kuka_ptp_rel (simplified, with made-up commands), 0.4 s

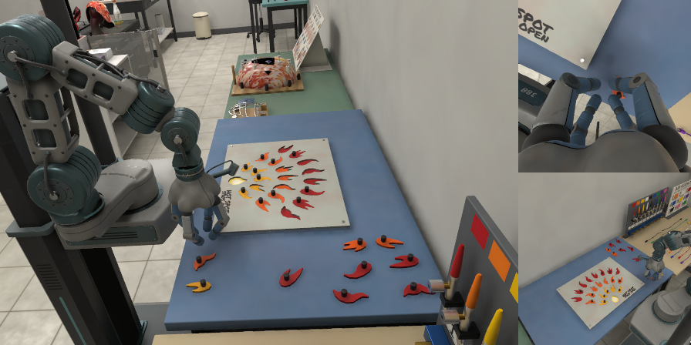R joints 107 -110 -2 137 0 44 108, 263 -143 56, 0 0 -100, -25 -97 0, 25, tips 0 -22 157, 22 0 157, 0 22 158, -22 0 157. Torso joints 582. Base. Camera 459 -831 642, -7 84 -53, 100 2 -9

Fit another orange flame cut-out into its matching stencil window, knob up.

PTP_REL {A1 6.93, A2 2.54, A3 4.05, A4 -1.96, A5 -0.21, A6 -2.08, A7 -6.89}
GRIP(25.4)
